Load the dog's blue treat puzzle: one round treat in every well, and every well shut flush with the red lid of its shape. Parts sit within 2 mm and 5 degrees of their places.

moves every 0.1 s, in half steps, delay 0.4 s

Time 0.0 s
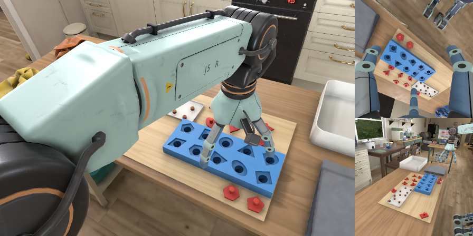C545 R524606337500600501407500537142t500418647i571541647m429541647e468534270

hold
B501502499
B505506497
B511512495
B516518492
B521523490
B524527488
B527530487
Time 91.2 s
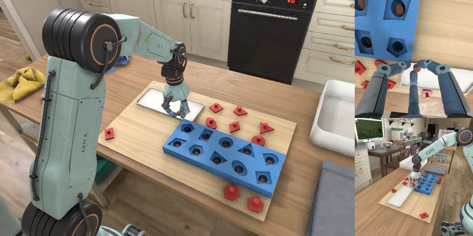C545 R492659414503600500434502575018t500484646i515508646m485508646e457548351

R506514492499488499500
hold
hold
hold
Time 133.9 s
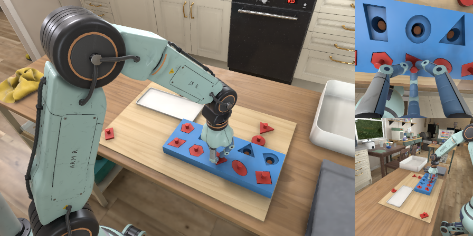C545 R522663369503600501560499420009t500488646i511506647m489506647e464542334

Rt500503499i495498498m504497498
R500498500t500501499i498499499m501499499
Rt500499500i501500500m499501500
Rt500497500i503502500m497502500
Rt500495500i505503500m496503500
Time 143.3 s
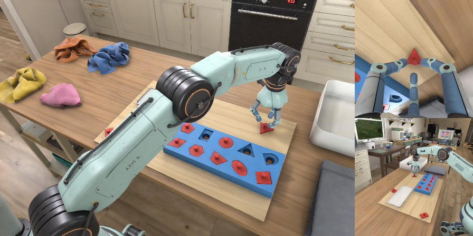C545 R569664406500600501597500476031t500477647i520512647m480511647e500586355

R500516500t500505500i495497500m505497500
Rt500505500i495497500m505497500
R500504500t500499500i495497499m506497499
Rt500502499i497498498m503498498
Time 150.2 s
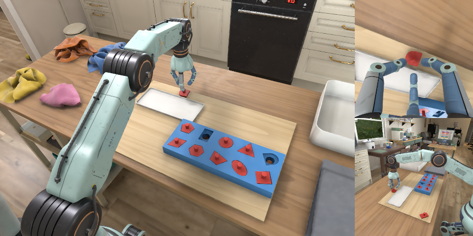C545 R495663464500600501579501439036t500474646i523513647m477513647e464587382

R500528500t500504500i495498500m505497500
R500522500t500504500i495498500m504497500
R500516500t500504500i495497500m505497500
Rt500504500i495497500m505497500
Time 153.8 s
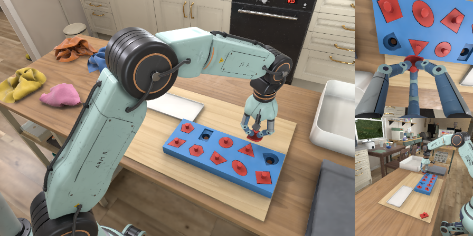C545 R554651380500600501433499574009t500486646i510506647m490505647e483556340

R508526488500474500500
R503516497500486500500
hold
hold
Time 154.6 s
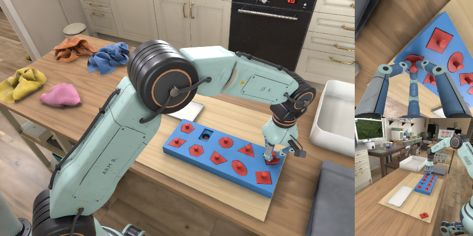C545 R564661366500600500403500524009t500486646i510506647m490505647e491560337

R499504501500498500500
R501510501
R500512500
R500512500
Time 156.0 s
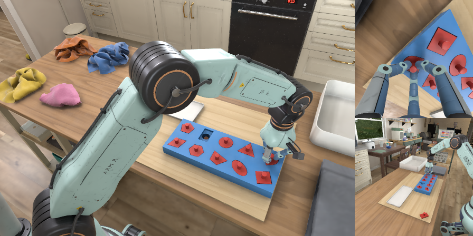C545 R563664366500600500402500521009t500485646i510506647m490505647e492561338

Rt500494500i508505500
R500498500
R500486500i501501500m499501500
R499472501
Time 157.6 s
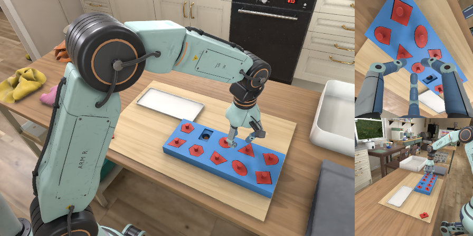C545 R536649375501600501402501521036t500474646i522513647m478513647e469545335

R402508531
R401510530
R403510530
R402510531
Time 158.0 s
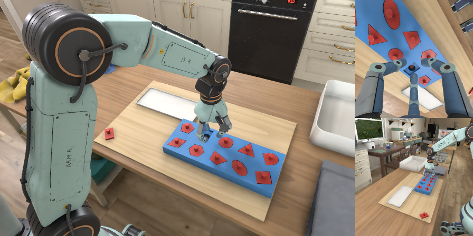C545 R514649381500600500402500521036t500474646i522513647m478513647e458540333

R402512531
R402514531
R403514530
R402516531
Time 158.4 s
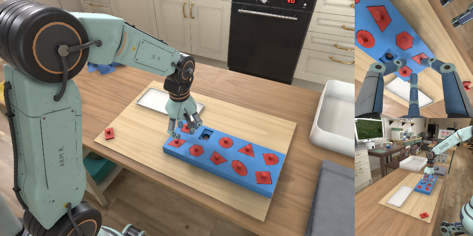C545 R492651388500600500402500521036t500474646i522513647m478513647e450537331

R403516530
R402516531
R402516531
R402518531
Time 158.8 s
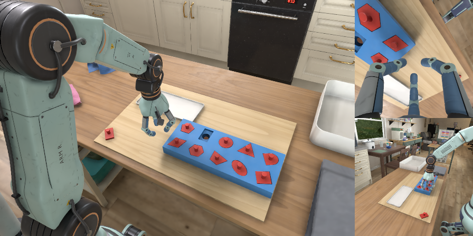C545 R470654394500600500402500521036t500474646i522513647m478513647e446536331

R406518530
R406518530
R419516526
R431516521
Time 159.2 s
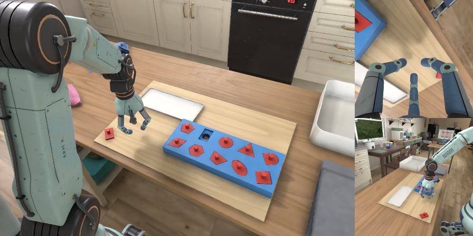C545 R449657401500600500402500521036t500474646i522513647m478513647e443537335

R451510517
R465508512
R481504506
hold
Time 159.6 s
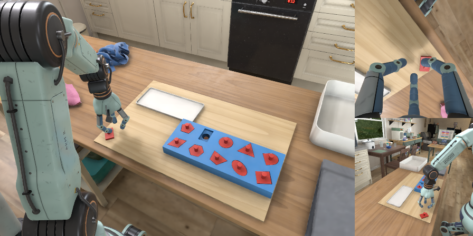C545 R429661407500600500402500521036t500474646i522513647m478513647e439540343

hold
hold
R500510500t500504500i495497500m505497500
R499522499
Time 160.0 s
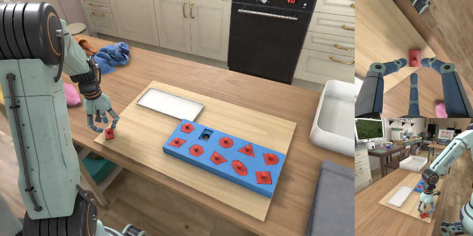C545 R420663409499600500402499521036t500474646i522513647m478513647e436541346

R499528499t500504500i495497500m505497500
R500528500t500504501i495497500m505497500
R501524499t500504501i495497500m505497500
R500516500t500505500i495497500m505497500
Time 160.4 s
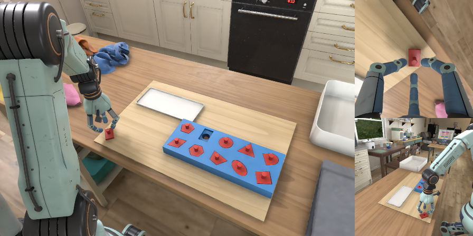C545 R420664409499600500402499521034t500475646i522513647m478513647e436542347

R499508499t500506500i495497500m505497500
Rt500506500i495497500m505497500
Rt500506500i495497500m505497500
R503498500t500502499i498499499m503498499
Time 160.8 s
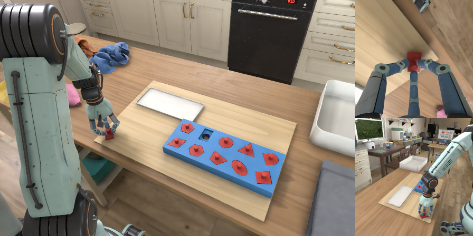C545 R420670409499600500402499521021t500480647i515509647m485509647e436544350

R517486498t500505497i494496496m507496496
R537472494i493496495m507496495
R566464490500506500500
R589462485500510500500i494497497
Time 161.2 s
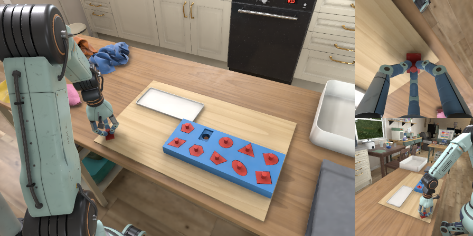C545 R420671409499600500402499521010t500486648i511506648m489507648e435544351

R601464485500516500500m506497497
R603468483500522497500
R603472483500528497500
R603476483499530499500
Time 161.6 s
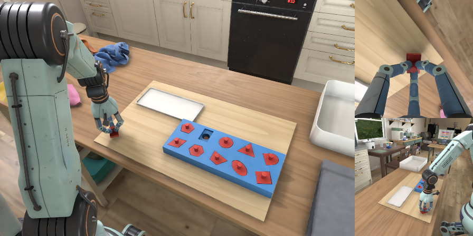C545 R428665408499600501403499523009t500487647i510506647m490506647e439541346

R609476484499530499500
R609478484499530499500
R607484482499530499500
R609486484499530499500
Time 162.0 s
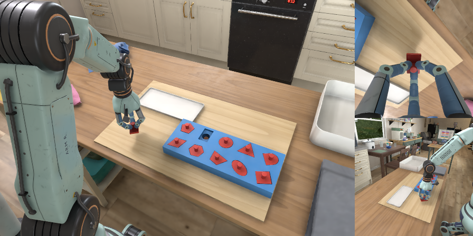C545 R451658404499600501407498538009t500487647i510506647m490506647e444538338

R609490484499530499500
R607494485500530497500
R609502484500528497500
R603510483499526499500
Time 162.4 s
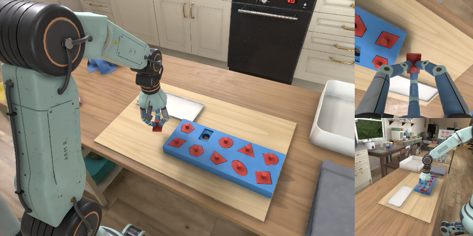C545 R474654401499600501418498558009t500487647i510506647m490506647e448538336

R587522487499524499500
R566532490500520497500
R540534494500514497500
R519532497499510499500
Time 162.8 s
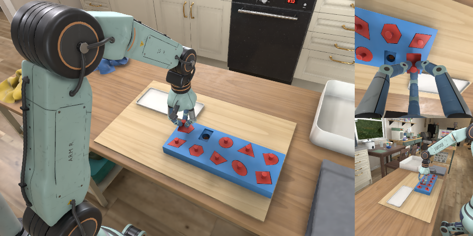C545 R498652397499600501433498574009t500487647i510506647m490506647e456541338

R507520499
hold
R500500500
hold
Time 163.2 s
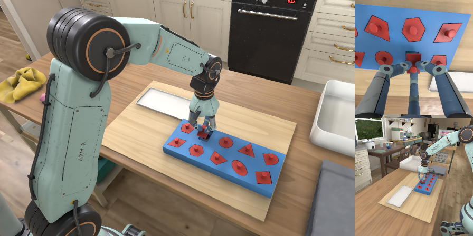C545 R513658394499600501445499583009t500487647i510506647m490506647e464546342

hold
R499502501500502500500
R499506501
R500510503m505496497
R500512503
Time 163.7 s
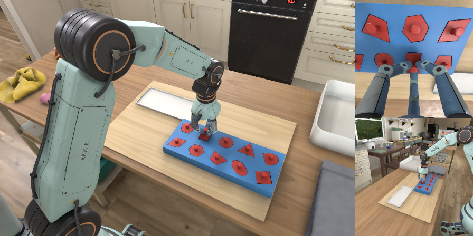C545 R514661394500600501447499584009t500487647i510506647m490506647e465547343

R500512500
R499510499
R500506500
hold
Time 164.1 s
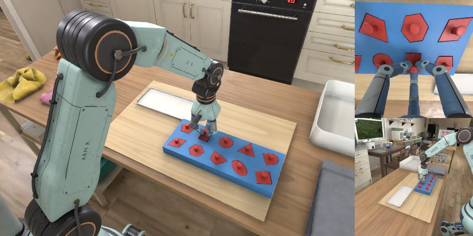C545 R514662395500600501447499585009t500487647i510506647m490506647e465547344

hold
hold
Rt500502499i497498499m503498499
R500498500t500499500i499500500m501500500
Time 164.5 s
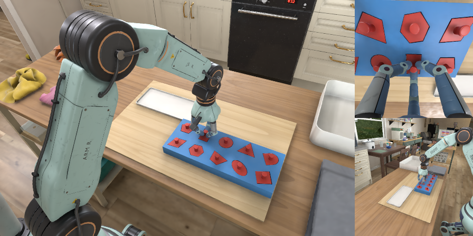C545 R514664395500600501447499585009t500487647i510506647m490506647e466548345

Rt500498500i502501500m498501500
Rt500496500i504502500m496502500
Rt500490499i510506499m490506499
Rt500480500i519511500m481511500
Rt500471500i526515500m474515500
R500498500t500466500i531518500m469518500
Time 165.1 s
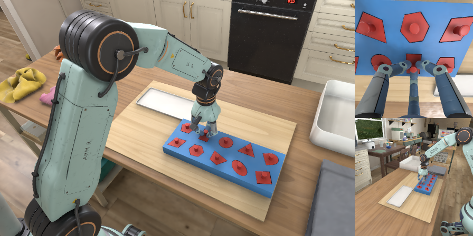C545 R514664395500600501447499585012t500485647i512507647m488507647e466548345

R500486500t500464499i533519499m467519499
R499472499t500468500i530517500m470517500
R500456494t500479500i522513499m478513499
R503442489t500491500
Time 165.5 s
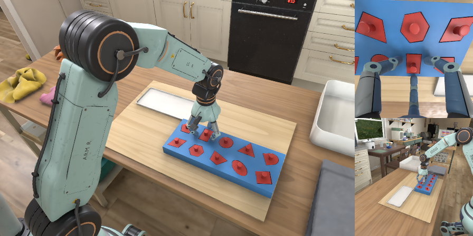C545 R514664395500600501447499585063t500458647i533519647m467519647e466548345

R508426476t500495499
R513416464
R517414456t500499499
R517416450
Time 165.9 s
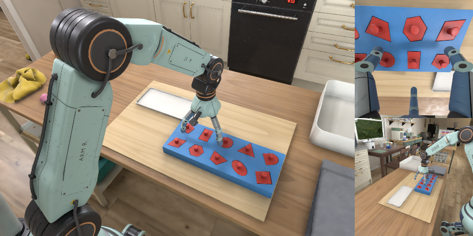C545 R514656394500600501447499585142t500421647i569540647m431540647e464546342

R519420446
R519424446
R516436451
R514446458
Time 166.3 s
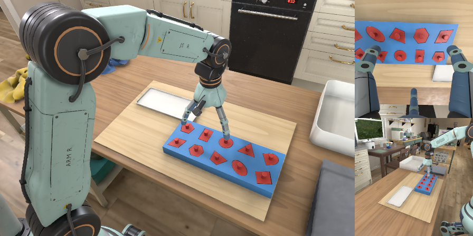C545 R517638386500600501447499585142t500418646i571541647m429541647e458540334

R512460468
R508474476
R503488489
R500496497
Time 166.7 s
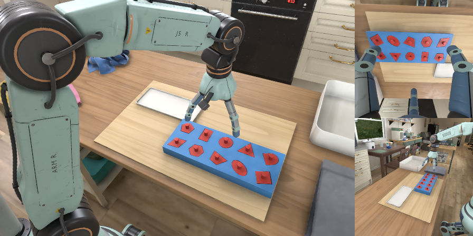C545 R521622375500600501447499585142t500418646i571541647m429541647e452536327

hold
hold
hold
hold
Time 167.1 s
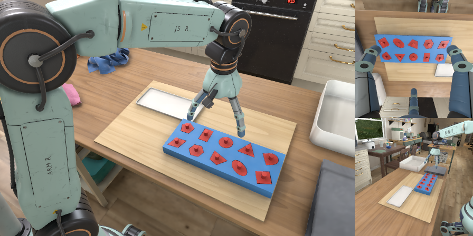C545 R522617370500600501447499585142t500418646i571541647m429541647e451535324

hold
hold
hold
hold
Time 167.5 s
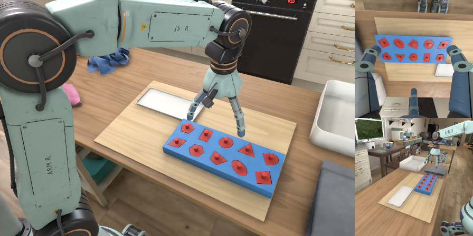C545 R522617370500600501447499585142t500418646i571541647m429541647e451535324

hold
hold
hold
hold
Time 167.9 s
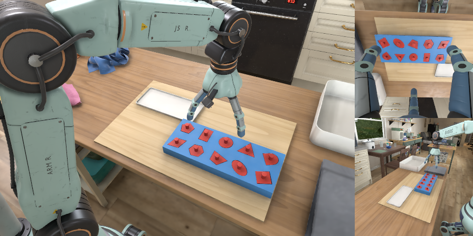C545 R522617370500600501447499585142t500418646i571541647m429541647e451535324

done
